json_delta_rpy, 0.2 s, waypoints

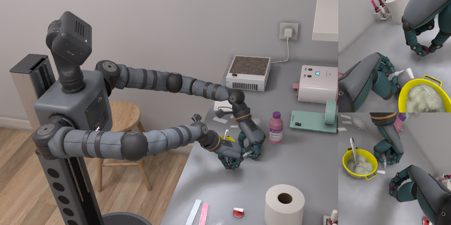R 535 89 32, 0 0 -100, 87 50 0, 2, tips 15 38 124, 24 56 125, 7 55 126, -10 41 58, -22 41 53. L 581 185 -4, -11 -17 -98, -86 51 1, 2, tips 18 -34 106, 19 -58 107, 6 -44 64, -10 -41 57, -21 -41 52. Camera 768 -909 1041, -32 74 -60, 94 32 -11

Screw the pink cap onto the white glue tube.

{"right": {"position": {"x": -2.8, "y": -3.1, "z": 26.5}, "rotation": {"roll": 2.4, "pitch": 0.6, "yaw": -3.0}, "grip": 0.00, "thumb": {"thumb_x": 2.0, "thumb_y": 12.0, "thumb_z": -4.0}, "index": {"index_x": -2.0, "index_y": -6.5, "index_z": -2.6}, "middle": {"middle_x": -0.7, "middle_y": -6.8, "middle_z": -3.1}, "ring": {"ring_x": -0.1, "ring_y": 0.2, "ring_z": -0.6}, "little": {"little_x": 0.0, "little_y": 1.0, "little_z": -2.0}}, "left": {"position": {"x": -0.1, "y": 0.0, "z": 0.0}, "grip": 0.00, "thumb": {"thumb_x": 0.4, "thumb_y": -4.8, "thumb_z": -1.7}, "index": {"index_x": 0.8, "index_y": 5.4, "index_z": -2.6}, "middle": {"middle_x": 0.0, "middle_y": -0.7, "middle_z": -1.2}, "ring": {"ring_x": -0.8, "ring_y": -0.6, "ring_z": -0.6}, "little": {"little_x": 0.1, "little_y": -0.8, "little_z": -0.6}}}
